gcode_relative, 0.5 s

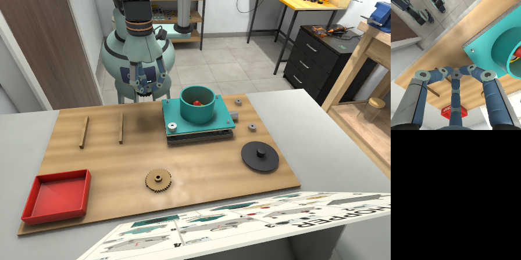R 386 55 116, 1 0 -100, 91 42 1, 18, tips 0 -16 146, 15 9 146, -15 8 146. Base. Camera 915 94 470, -69 14 -71, 15 99 5

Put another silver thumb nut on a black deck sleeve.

G91 G1 X-3.3 Y46.7 Z-1.3 A-0.2 B0.0 C45.9 S2.5
